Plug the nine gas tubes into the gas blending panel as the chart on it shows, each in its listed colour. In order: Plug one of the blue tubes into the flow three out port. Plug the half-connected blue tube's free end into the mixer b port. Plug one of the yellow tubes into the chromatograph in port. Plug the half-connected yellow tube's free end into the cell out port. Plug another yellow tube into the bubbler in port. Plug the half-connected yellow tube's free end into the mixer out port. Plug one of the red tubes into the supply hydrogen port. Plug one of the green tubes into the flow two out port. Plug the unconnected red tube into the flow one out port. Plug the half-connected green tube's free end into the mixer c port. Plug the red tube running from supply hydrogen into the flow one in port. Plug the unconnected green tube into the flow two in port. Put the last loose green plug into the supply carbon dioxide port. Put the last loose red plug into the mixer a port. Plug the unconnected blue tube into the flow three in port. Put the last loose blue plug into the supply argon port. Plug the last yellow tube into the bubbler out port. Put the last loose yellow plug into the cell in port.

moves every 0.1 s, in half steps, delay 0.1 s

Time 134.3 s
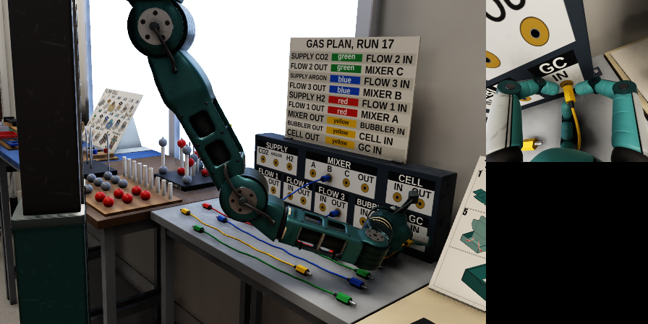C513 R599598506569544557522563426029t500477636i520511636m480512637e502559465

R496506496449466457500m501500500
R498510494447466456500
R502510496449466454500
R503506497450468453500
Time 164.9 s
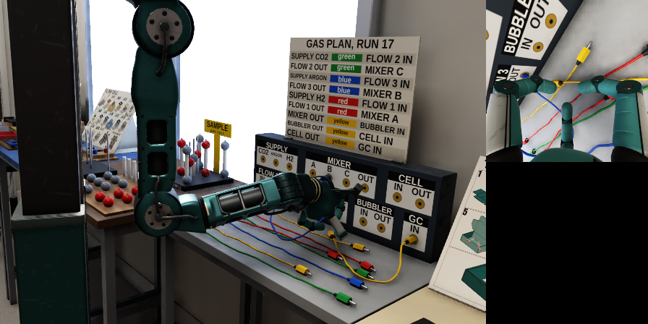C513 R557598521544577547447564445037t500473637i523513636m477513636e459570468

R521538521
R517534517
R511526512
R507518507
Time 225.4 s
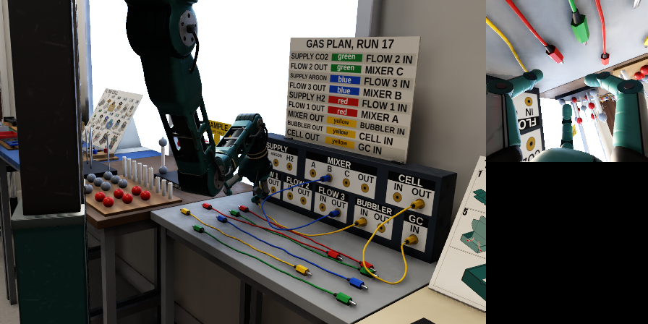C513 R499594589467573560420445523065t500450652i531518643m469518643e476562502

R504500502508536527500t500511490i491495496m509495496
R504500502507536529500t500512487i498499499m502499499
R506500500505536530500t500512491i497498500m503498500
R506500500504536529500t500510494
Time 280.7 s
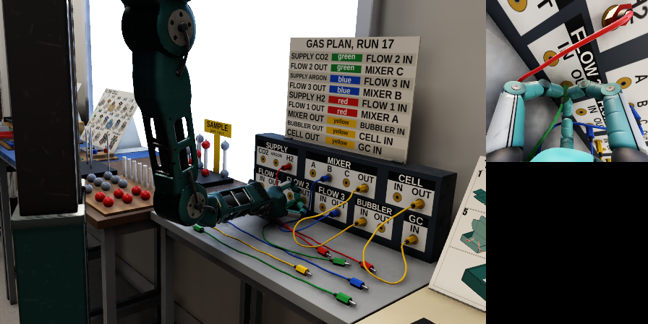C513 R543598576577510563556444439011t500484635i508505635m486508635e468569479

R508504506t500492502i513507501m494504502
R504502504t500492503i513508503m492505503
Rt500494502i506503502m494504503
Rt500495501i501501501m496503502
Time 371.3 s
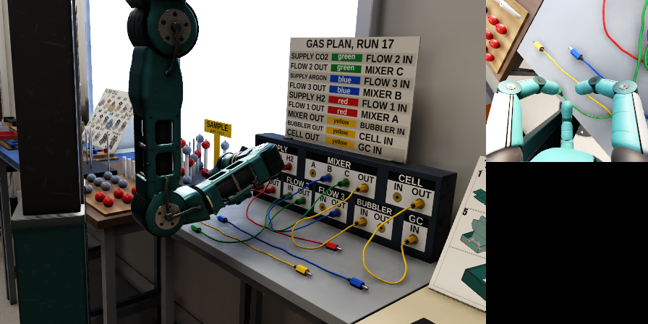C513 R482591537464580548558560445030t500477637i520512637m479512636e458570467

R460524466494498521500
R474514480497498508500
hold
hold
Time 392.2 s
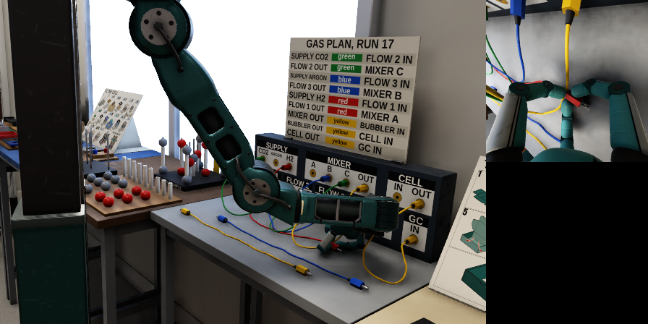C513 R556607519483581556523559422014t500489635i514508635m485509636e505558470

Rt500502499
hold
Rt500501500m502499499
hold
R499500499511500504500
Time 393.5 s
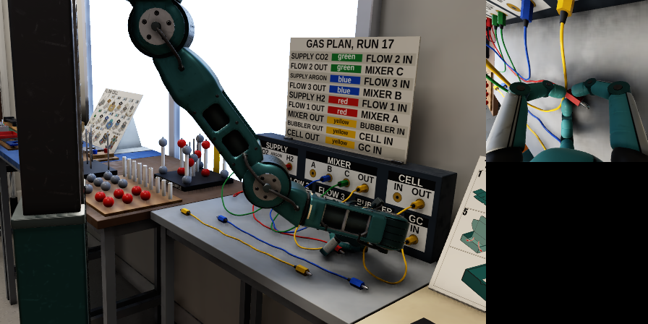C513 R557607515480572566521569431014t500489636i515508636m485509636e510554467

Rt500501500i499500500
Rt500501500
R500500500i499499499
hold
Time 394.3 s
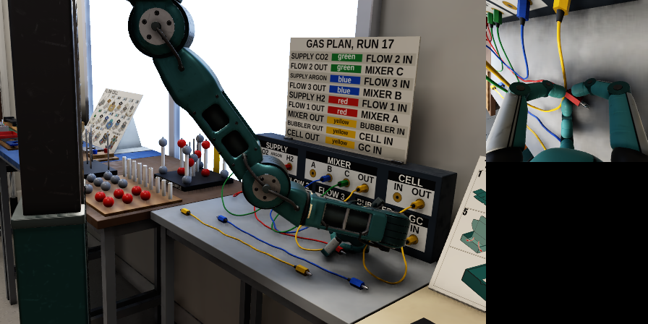C513 R557607515481576562522565427014t500489636i515509636m485509636e509555468

Rt500493500i503501500m498501500
R500502500500500500500t500490500i504502500m497502500
Ri504502500m497502500
Ri504502500
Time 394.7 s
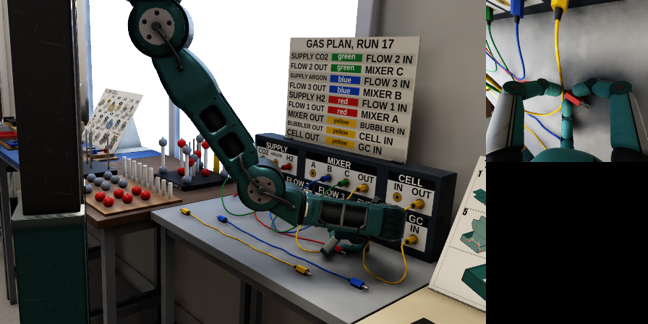C513 R557607515482578560522563426023t500480637i517510636m483510636e508556468

Ri503502501m497502501
Ri503502501
Rm497502501
hold
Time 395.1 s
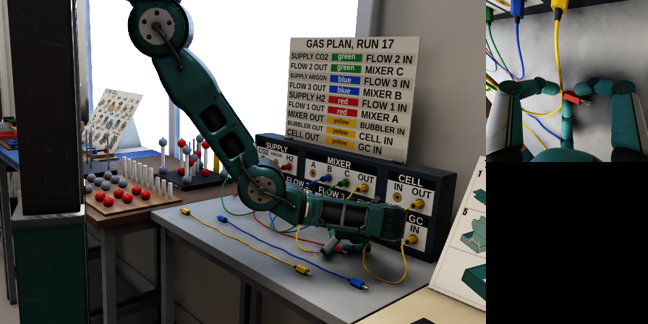C513 R557607515482578560522563425027t500478636i519511636m482511636e508556468

R499502499i502501501
R500500494
R504500489m498501501
R505502485
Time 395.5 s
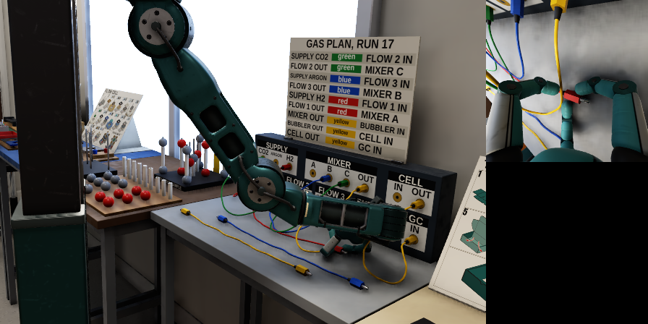C513 R557607514482578560522563425029t500478636i520511636m480511636e508556467

R505502485i501500501
hold
Ri500500501
Rm500500501
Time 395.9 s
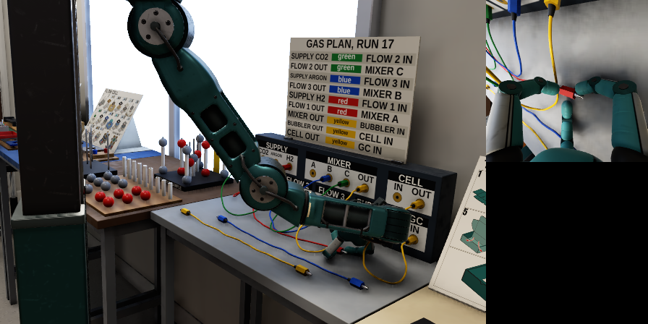C513 R558607512482578560522563425029t500478636i520511637m480512637e509555467

hold
R500504500500498500500
R500504503500492500500i499500500
R499506508500486500500
hold
R501504504501496501500m501500500
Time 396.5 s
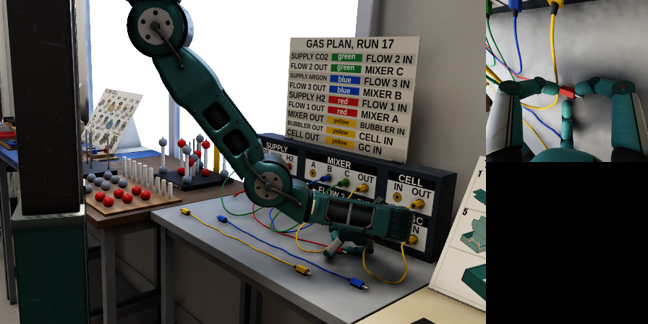C513 R558607512478578559527563427028t500478636i519511637m480511637e513552467

Rt500505500i495497500m505497500
hold
Ri495497500m505497500
Rt500504500i495497500m505497500
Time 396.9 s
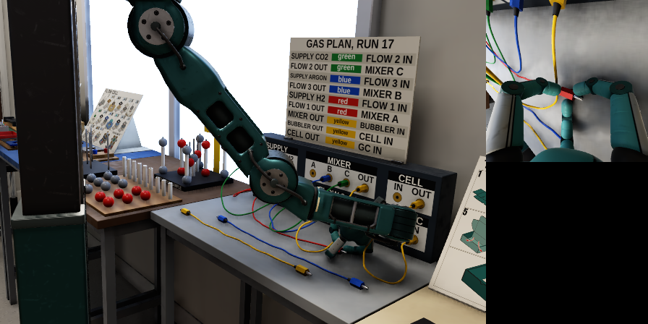C513 R558607512478578559527563427019t500482636i515509637m484509637e513552467

Ri500500499m501500499
Rt500504500
Rt500504500
Rt500500499i498499499m502499499
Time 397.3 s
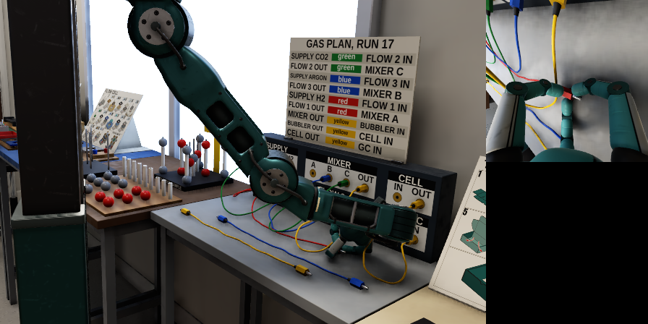C513 R558607512478578559527563427016t500486637i515509637m485509637e513552467

Rt500500499i496497498m505497498
Rt500502497i493496496m508496496
Rt500505496i490494493m510494493
Rt500504497
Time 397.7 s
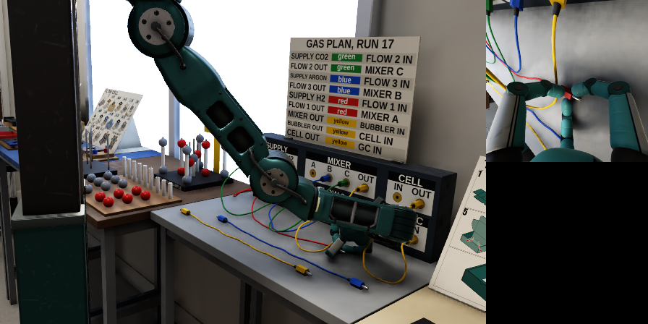C513 R558607512478578559527563427014t500488635i515509637m486508637e513552467

hold
Rm509495494
hold
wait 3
R497502497500502500500
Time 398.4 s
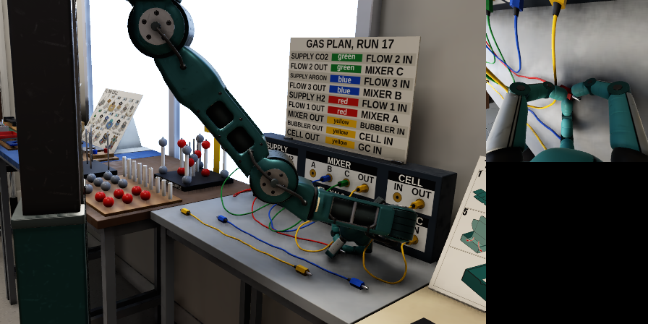C513 R558607512478578559527563427012t500491632i515509637m486508636e513552467

R496500490500504500500
R493498480500508500500
R489498475501512501500
R485498474501514501500
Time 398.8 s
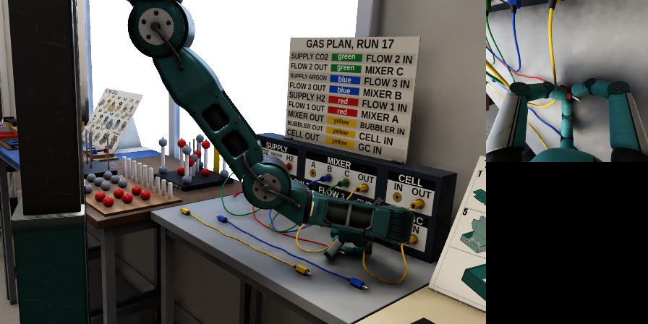C513 R557607509481578560523563426012t500491632i515509637m486508636e508556465

R483498475500514500500
R480500478500512500500
R480500478500510500500
R483500481
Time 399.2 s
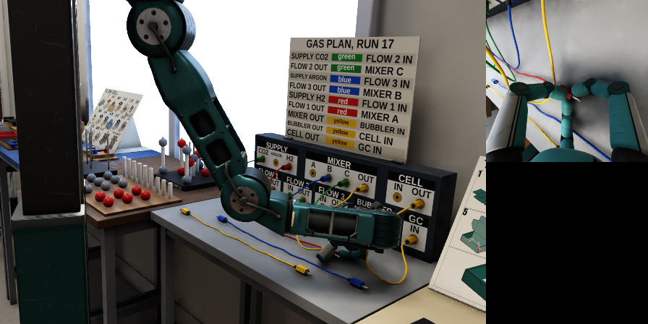C513 R553607504487578561516563424012t500491632i515509637m486508636e499561463

R485502484
R491504487m510494494
R494504490i490494494m509495494
Rt500497502i493496496m506497496
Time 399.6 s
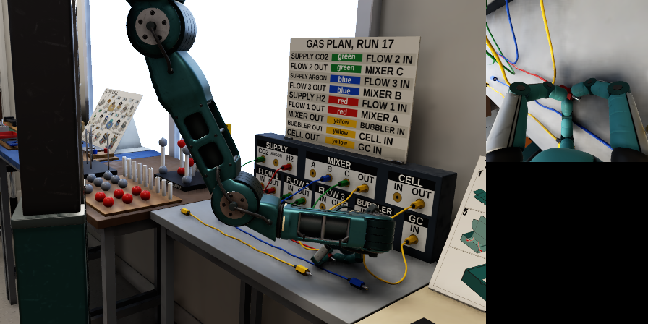C513 R550607501487578562516563424012t500491632i515509637m486508637e496562462

Rt500491503i500500498m499501498
Rt500487504i505503499m494503500
Rt500489502m494504500
R500502500i506504501m494504501
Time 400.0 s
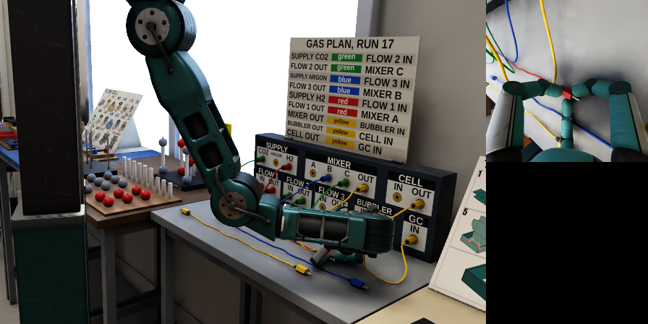C513 R550607500487578561516563424023t500479636i517510635m483510635e496562462

Ri505503501m494503501
Ri505503501
Ri504502501
Rm497502502
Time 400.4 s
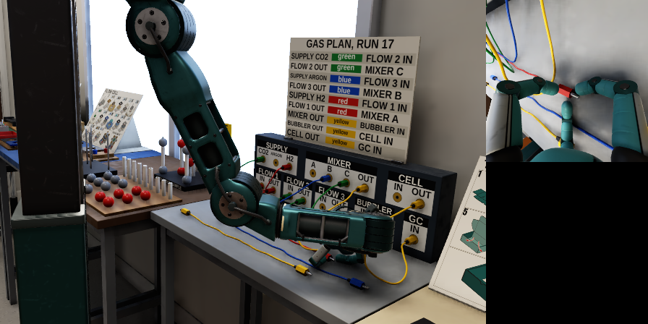C513 R550607500487578561516563424031t500477636i521512636m479512636e496562462

Ri503501502
hold
R500502500i502501502
R500492500499502499500
R500480497496504498500
R500466500488508495500i499499500m501499500
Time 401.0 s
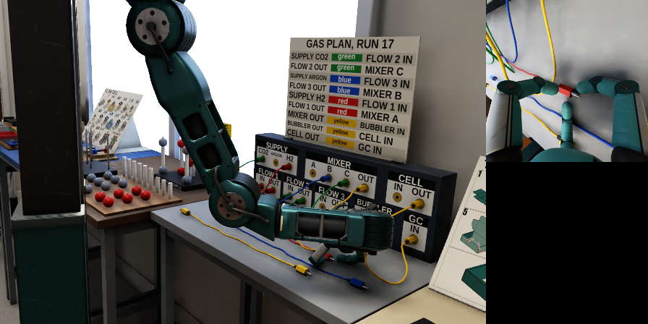C513 R550605500489579560515561422034t500477636i523513638m477513637e495563463

R498458504482512492500i498499499
R497472505489508494500m502499499
hold
R500500500500500500500
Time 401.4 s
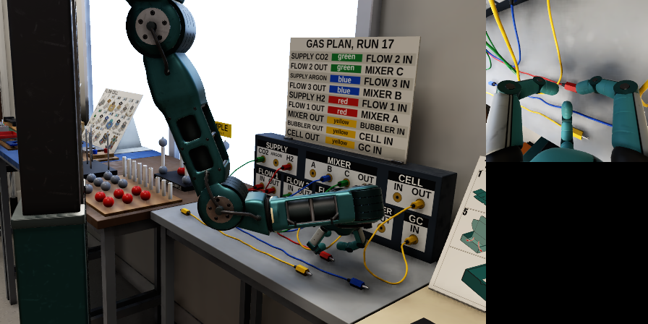C513 R550599501495584554513554417031t500477636i521512637m479512637e490565464

R501500499
hold
R500498500499502499500
R497494503489510496500
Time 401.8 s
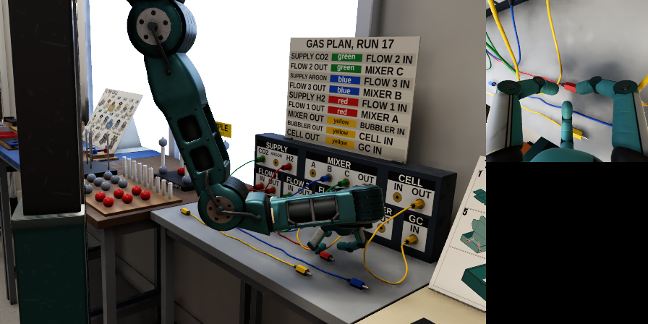C513 R550599500496585553513553416031t500477636i521512637m479512636e490565464

R494492502478520493500
R491488505465528488500
R490486506458532486500
R490484506457536485500
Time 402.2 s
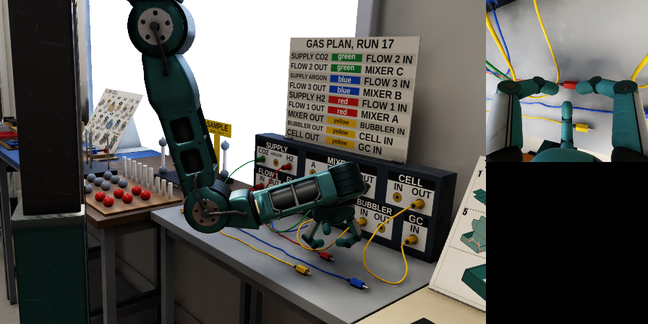C513 R549597501511594531499531405031t500477636i521512637m479512636e480568468

R490486506457536485500
R490488509458534486500
R490492509458534486500
R490496509458534486500
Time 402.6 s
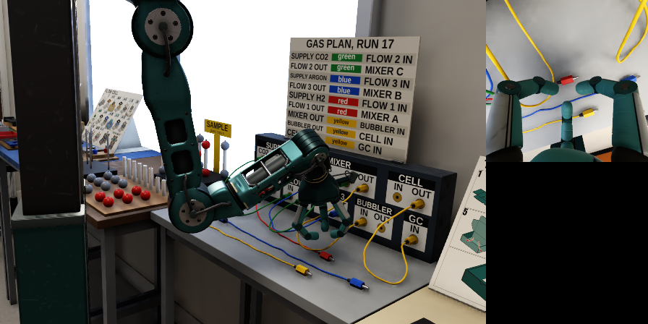C513 R547595501524597495475502403031t500477636i521512637m479512636e472569472

R491498511460532485500
R494500511461532486500
R494502511461532486500
R495500510465528488500
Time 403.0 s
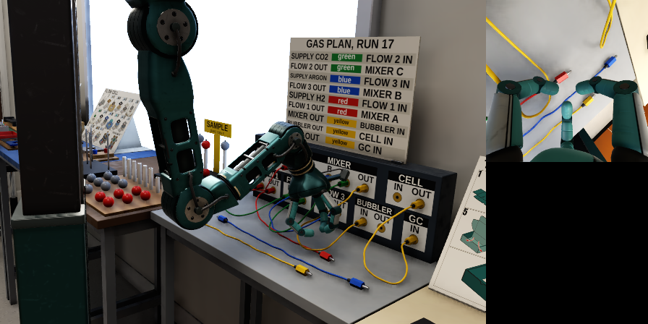C513 R546595503528588461451478416031t500477636i521512637m479512636e472569477

R495500507474520491500
R497500503486512493500
hold
hold
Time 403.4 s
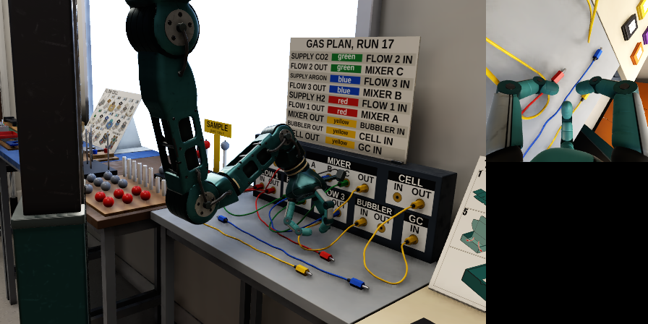C513 R545594504527581448442471424031t500477636i521512637m479512636e473569480

hold
R510518491497512500500
R521536484494524500500
R521546484496522498500
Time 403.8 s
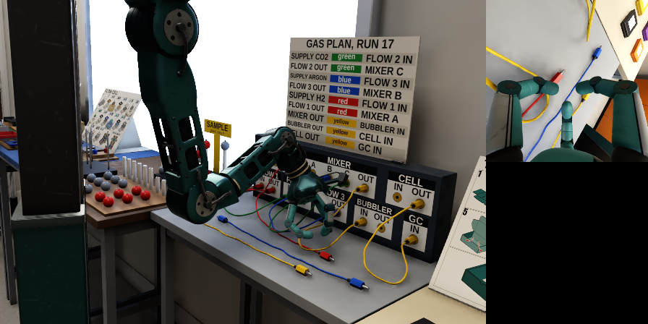C513 R547598502523580444435469430031t500477636i521512637m479512636e475568481

R515548487497516497500
R508540491499508499500
R503528495
R500516497
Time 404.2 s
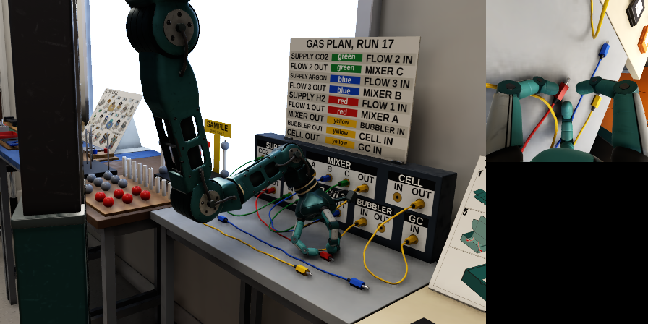C513 R549607499519579441430469436031t500477636i521512637m479512636e475568481

hold
Rm501500500
Rt500499501
Rt500504501i495497500m504498501
hold
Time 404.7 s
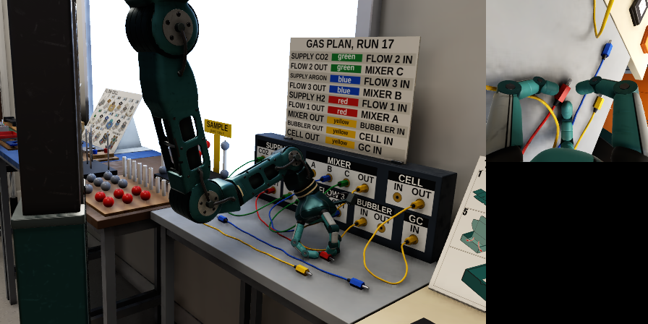C513 R549607499519579442430469436029t500478636i520512637m480511636e475568481

Rt500504500m504498500
Rt500504500i495497500m505497500
Rt500504500i495497500m505497500
Rt500504500
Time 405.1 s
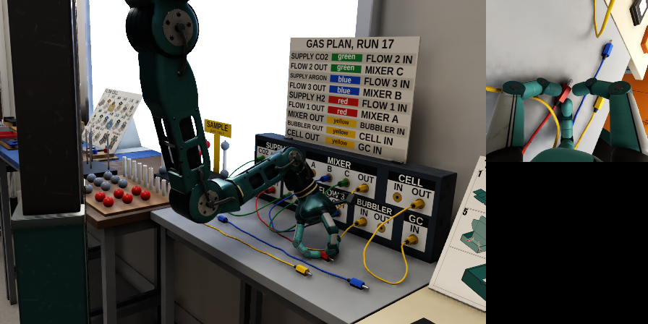C513 R549607499519579442430469436017t500483637i514508637m485509637e475568481

Rt500498499i495497499m505497499
Rt500498499m506497499
Rt500502498i498499498m503498497
Rt500506498i497498497m505497496
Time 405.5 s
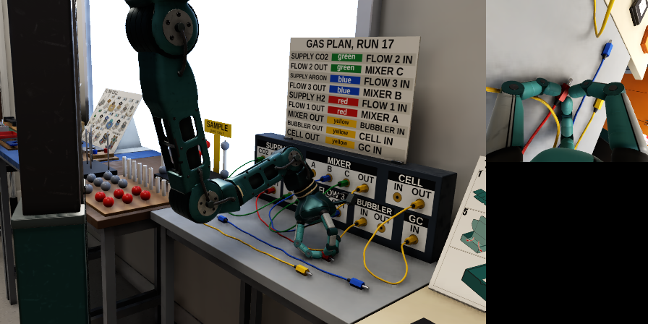C513 R549607499519579441430469436013t500481636i510506636m487507637e475568481

R500498500
R500490500m505497496
R500480500t500506497i497499499m506496496
R500472500t500505497i499499500m506497496
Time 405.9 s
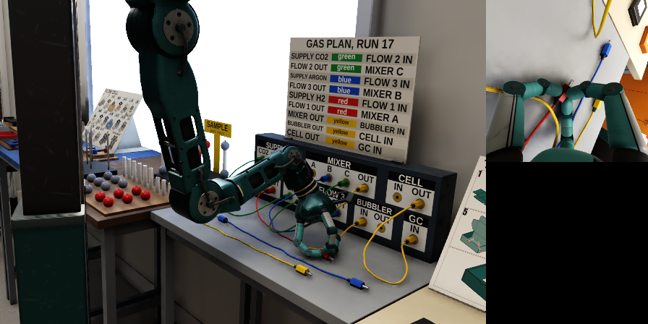C513 R549605499519579441430469436011t500483637i507504633m487508637e475568481

R500476500
Rt500506497i499499500m507496496
Ri498499499m508496495
Rt500507496
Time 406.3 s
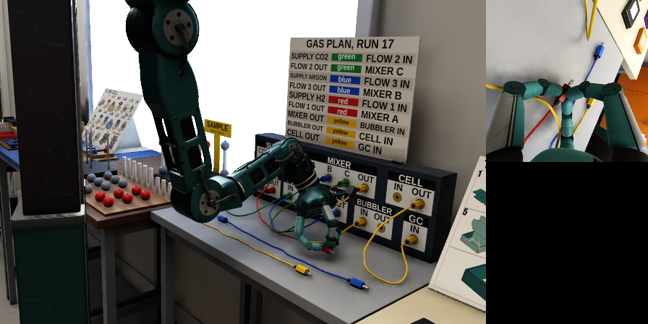C513 R549602499519579441430469436010t500483637i507504633m487508637e476568481

Ri498499499
R492500499
R473500497500496500500
R456498496500492500500
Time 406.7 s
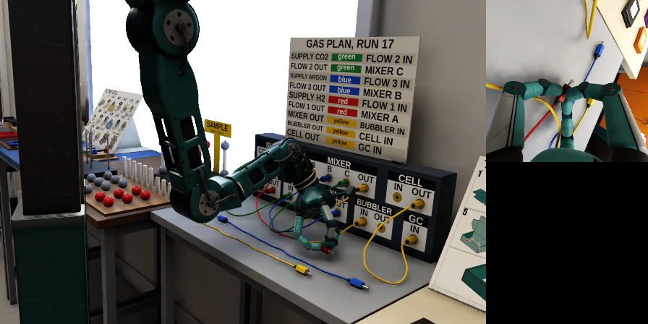C513 R546602499520579442431469435010t500483637i506503633m486508638e474569480

R448498495499492499500
R445498495499490499500
R446498497499486499500
R448498498500486500500
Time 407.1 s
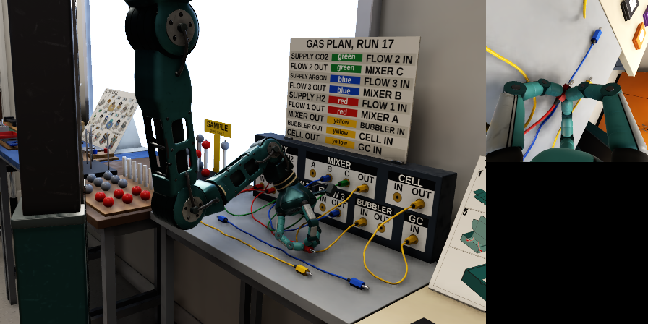C513 R535602499526578443436470429010t500483637i506503633m486508638e465570473

R452498500500486500500
R463500501500490500500
R483500499
R497500500
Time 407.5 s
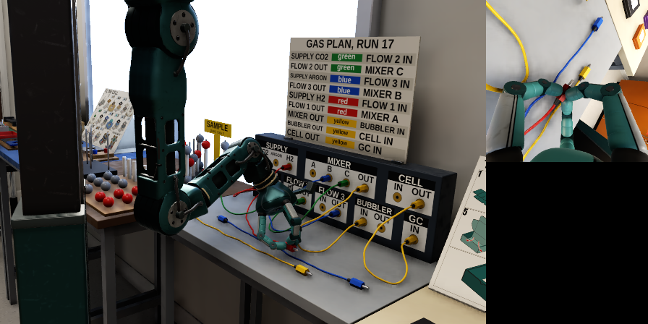C513 R527601499530578445442470425010t500483637i506503633m486508638e459570468

R501500501499500501500
hold
hold
R483482507500496500500
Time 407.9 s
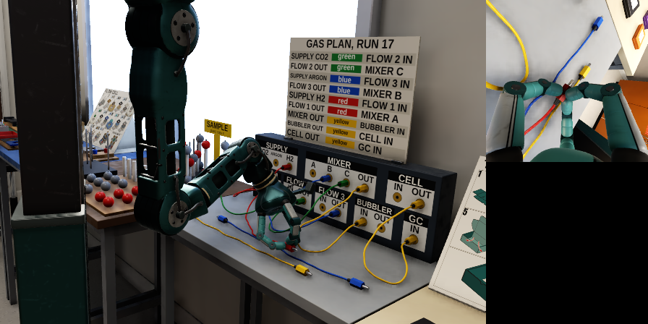C513 R527601499530578445442469425010t500483637i506503633m486508638e460570468

R465466521500490497500
R448456538500478497500
R439454554499468499500t500508496i498499499m509495494
R435456565497460497500t500508495i497498498m510494493
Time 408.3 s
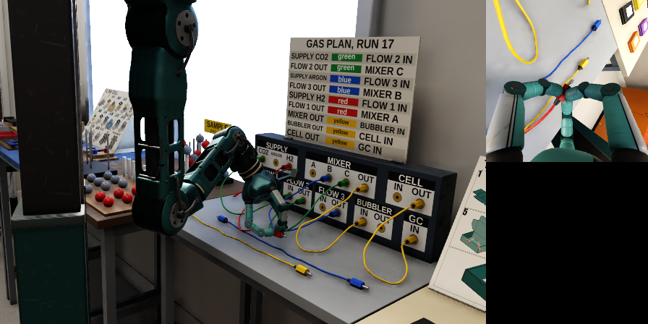C513 R517593507540577450454470416009t500483637i506503633m486508638e459570467

R439460573497456497500t500509494i496498498m511494492
R446464580497452497500
R455466585499448496500i498499500
R468470587498444494500
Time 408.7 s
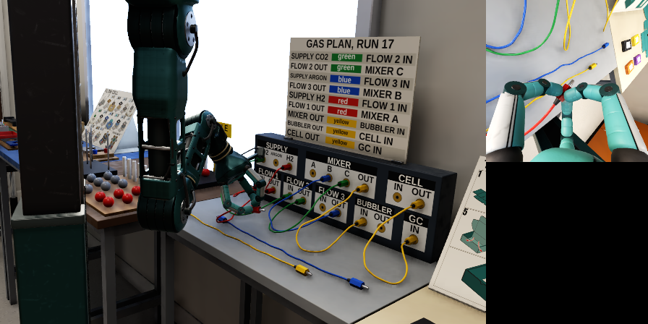C513 R506584524558574467485470406008t500483638i503502631m486508638e460570471

R481470587498440494500
R493472586498440494500
R506470585499440496500i500500501m511493492
R526468581499440496500
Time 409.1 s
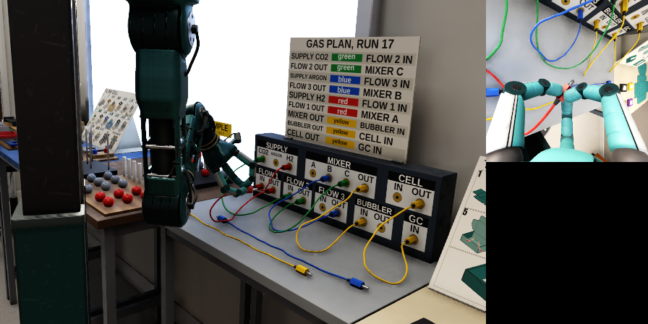C513 R505578544570571495526467409007t500484638i503502631m487508638e461570478

R548466572498440494500
R569466557498440494500
R585468542499442496500
R596478533499450496500
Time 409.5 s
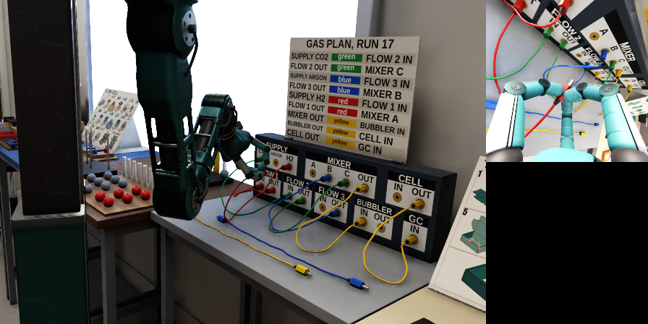C513 R519571558569568525561464429008t500483638i504502631m487508638e468568486

R599488530499462496500i500500502m511493491
R592510531500478497500
R580530530i501501503m510493492
R559534525t500508494i502502503m509493492
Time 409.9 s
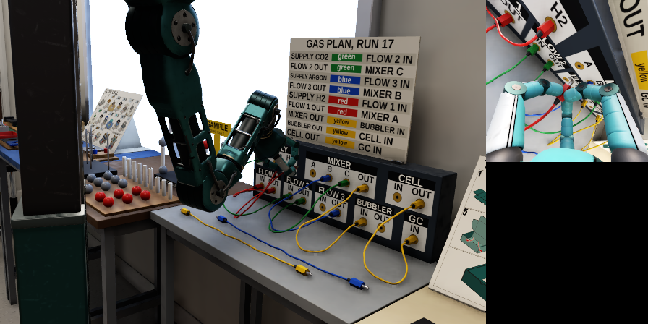C513 R539572564564567537572463442008t500483638i504502631m486508638e479565492

R538528519i502501503m510493492
R518516511t500509493i501501502m511492491
Ri500500502m511492491
Rt500508494i501501502m510493492
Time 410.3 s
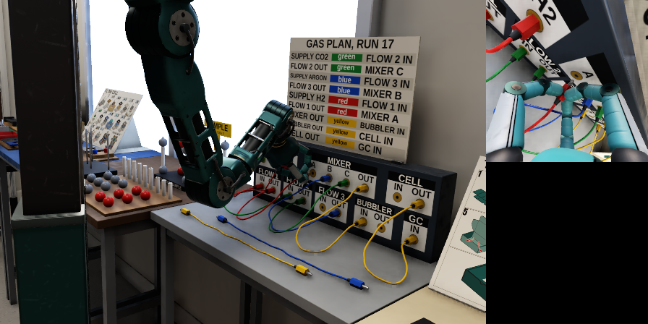C513 R544576567564567537572463442008t500483638i504503632m487508638e482564493

Rt500507495i502502503m508493493
R500502500m508493493
Rm508493493
R503500503m508493493
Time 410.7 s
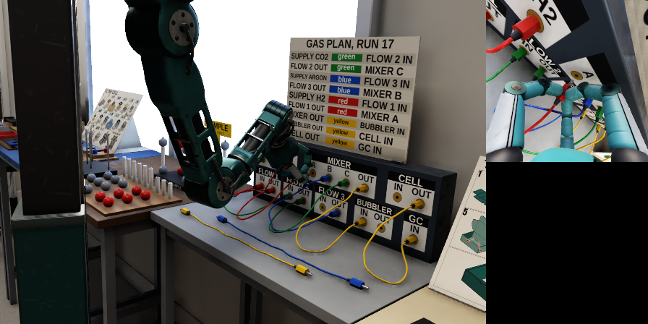C513 R544576567564567537572463441009t500483638i506503633m486508638e481564493

R508500506500504500500m508493493
R512500508m508494493
R509500508i500500501m508494493
R508498506m508494493
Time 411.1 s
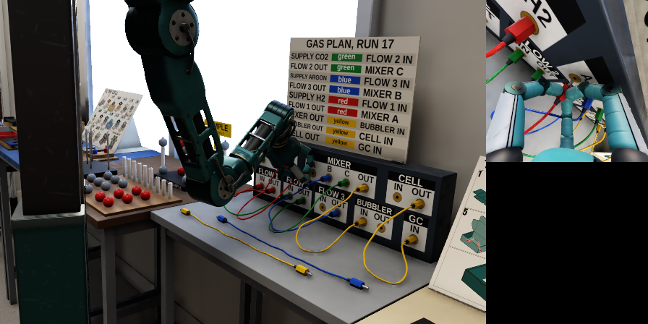C513 R546576568565567535571463440010t500483638i506504634m486508638e483563494

R507500505m508494493
R507498505503498495500m509494493
R504496504511494485500m509494493
R503494503517490480500t500508494i499500500m509493492
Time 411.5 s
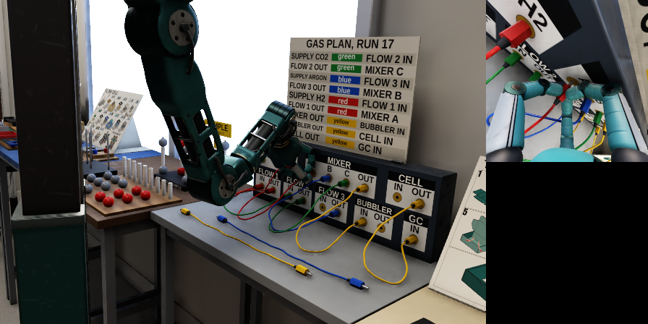C513 R547576569567563539570461440010t500483638i506504634m486508638e482564493

R503492503520488477500i498499499m510493492
R505492503517490480500t500509494i496498498m511492491
R507494505i496497496m511493492
R508494506i496498497
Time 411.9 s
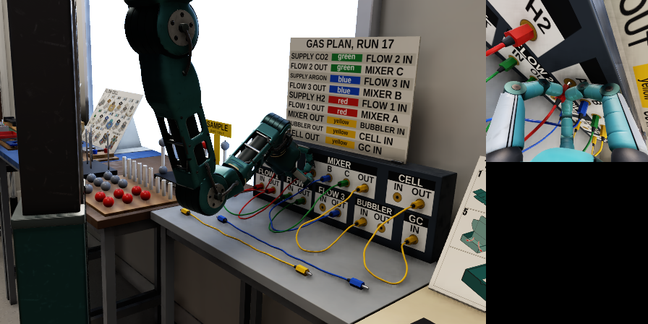C513 R547575570571550549569459441009t500484637i505503633m486508638e477567487

R509494508
hold
R507496505
hold
